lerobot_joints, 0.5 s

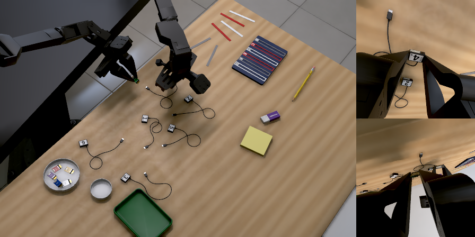R joints 74 50 62 -54 60 103, 360 69 60, 75 7 -66, 0 99 11, 14. L joints 40 53 50 0 92 33, 458 136 34, -18 16 -97, 14 98 13, 24. Camera 875 -709 1279, -22 50 -84, 86 51 7
{"right_j1.pos": 74.3, "right_j2.pos": 49.7, "right_j3.pos": 62.5, "right_j4.pos": -53.7, "right_j5.pos": 59.9, "right_j6.pos": 102.5, "right_grip.pos": 21, "left_j1.pos": 40.1, "left_j2.pos": 52.5, "left_j3.pos": 49.5, "left_j4.pos": -0.4, "left_j5.pos": 91.6, "left_j6.pos": 32.9, "left_grip.pos": 37}

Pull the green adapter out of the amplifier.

{"right_j1.pos": 71.0, "right_j2.pos": 34.2, "right_j3.pos": 90.1, "right_j4.pos": -55.2, "right_j5.pos": 58.8, "right_j6.pos": 110.4, "right_grip.pos": 6, "left_j1.pos": 40.9, "left_j2.pos": 44.6, "left_j3.pos": 64.2, "left_j4.pos": -2.0, "left_j5.pos": 78.2, "left_j6.pos": 14.8, "left_grip.pos": 21}
